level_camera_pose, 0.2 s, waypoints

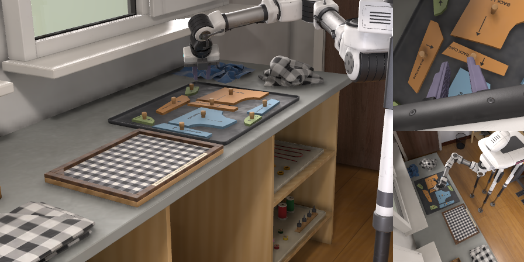R 3 544 2089, -1 81 58, 100 -4 7, 28. Base. Camera 670, -1 33 94, 100 3 0
R501636772499581558600496507028 B500500500

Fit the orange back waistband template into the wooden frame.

R480644777521574564596499470028
